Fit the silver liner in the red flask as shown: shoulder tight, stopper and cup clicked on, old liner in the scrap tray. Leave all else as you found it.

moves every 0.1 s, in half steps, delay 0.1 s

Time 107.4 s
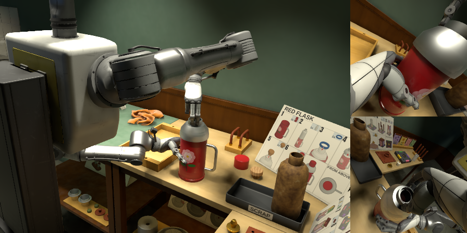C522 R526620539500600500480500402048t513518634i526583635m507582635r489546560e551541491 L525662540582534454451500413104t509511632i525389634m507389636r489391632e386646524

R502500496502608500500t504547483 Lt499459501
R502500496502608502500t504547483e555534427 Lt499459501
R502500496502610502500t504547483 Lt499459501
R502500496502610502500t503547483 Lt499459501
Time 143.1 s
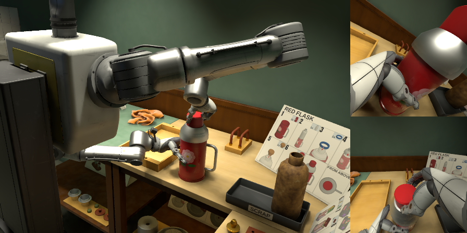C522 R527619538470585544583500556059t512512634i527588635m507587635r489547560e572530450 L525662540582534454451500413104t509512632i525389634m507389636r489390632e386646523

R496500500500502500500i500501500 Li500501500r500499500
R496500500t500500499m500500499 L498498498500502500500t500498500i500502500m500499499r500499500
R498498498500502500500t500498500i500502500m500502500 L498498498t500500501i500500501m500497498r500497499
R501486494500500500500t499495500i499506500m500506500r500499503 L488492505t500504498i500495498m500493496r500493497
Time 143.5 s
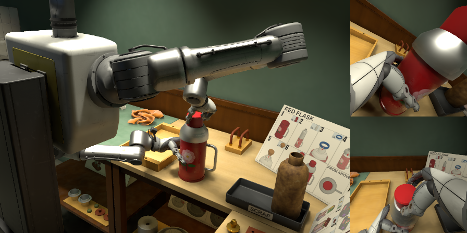C522 R527619538471585544584500555064t512509634i527590635m507589635r489547560e572530450 L525662540581534453450500413104t508514631i525386634m507387635r489389632e385645525

R503470490500498500500t499493500i499510500m500510500r500497506 L473484514500498500500t499507496i500491496m500490494r500490495
R508448483t499494500i499510500m500511500r500497507 L454472524t499510494i499489493m499489493r500491494
R512434477500498500500t499494500i500510500m500511500r500498507e494444453 L439464531t499509496i499490493m499489492r500492494
R514426475t499493500i500510500m500510500r500499505e493438443 L433460534t499510496i500491493m499489492r500491493
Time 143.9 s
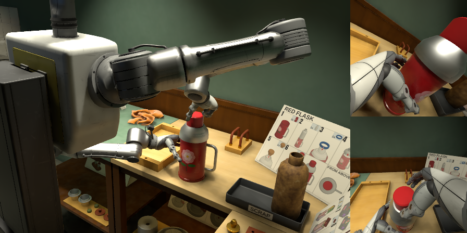C522 R528613536471585544583500555079t511503634i526599636m507599635r489544565e572526446 L520659543582534454451499413104t508520628i525378630m507378629r489380627e380644528

R514426477t499491500i500509500m500511500e489440445 L435462534t499509494i500491493m500489491r500489492
R512436479t499493500m500507500r500500502e490454451 L443468531500500498500m500493495r499490493
R508448483m500503500 L454474524m500497498
R507464487m500499500 L468480517m500501501
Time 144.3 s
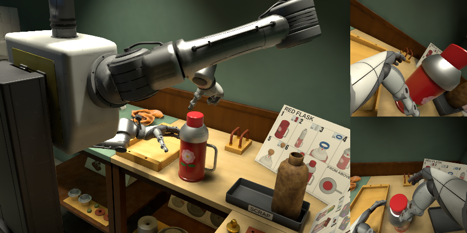C522 R531599531471585544583500556102t509493634i526611635m507611635r489543570e570514435 L507651550582534454451500413104t507527625i525367621m506365619r489368618e367639536

R505476490i500499500 L479486510t500500498
R503486494 L488494505t500500499
hold
L498498500
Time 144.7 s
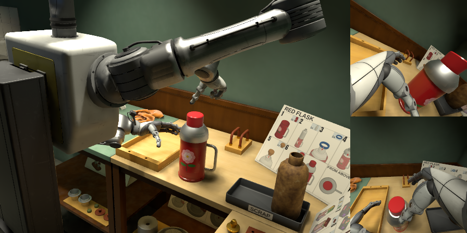C522 R533593529470585544583500556102t509492634i526610636m507611635r489544571e569511429 L502648552582534454451500413104t506532620i525366620m506365620r488365617e362637539

hold
hold
hold
hold
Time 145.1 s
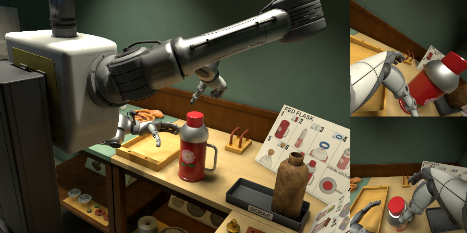C522 R533593529470585544583500556102t509492634i526610635m507611635r489544571e569511429 L502648553582534454451500413104t506532619i525366620m506365620r488365617e362637539

hold
hold
hold
hold
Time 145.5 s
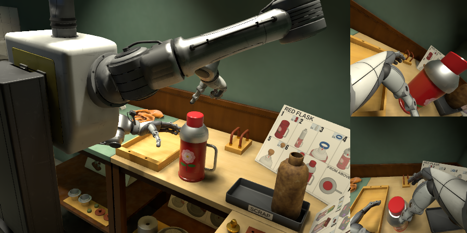C522 R533593529470585544583500556102t509492634i526610635m507611635r489544571e569511429 L502648553582534454451500413104t506532619i525366620m506365620r488365617e362637539

done
